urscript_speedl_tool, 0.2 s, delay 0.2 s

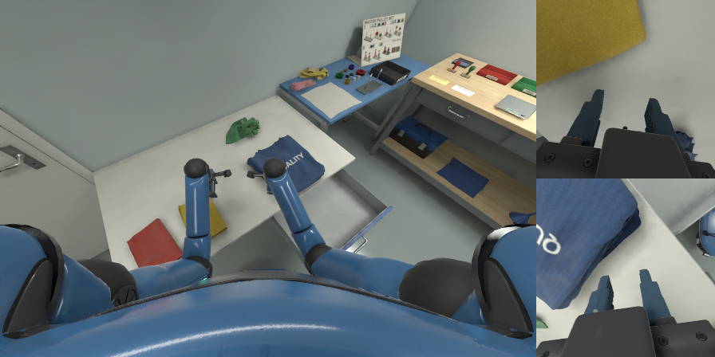R 19 705 402, 0 97 23, 2 23 -97, 36. L -245 705 395, -3 98 21, -10 -21 97, 54. Base. Head 0 57. Camera 1632, 0 84 54, 100 0 0

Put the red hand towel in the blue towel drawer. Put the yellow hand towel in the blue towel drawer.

speedl(in_tool([-0.044, -0.010, 0.007, -0.04, 0.02, 0.03]), a=5) # right
rq_move(158) # right
speedl(in_tool([0.002, 0.000, 0.001, 0.00, 0.03, -0.07]), a=5) # left
rq_move(110) # left
set_base([0.000, 0.000, 0.00])
set_head([0.00, 0.00])
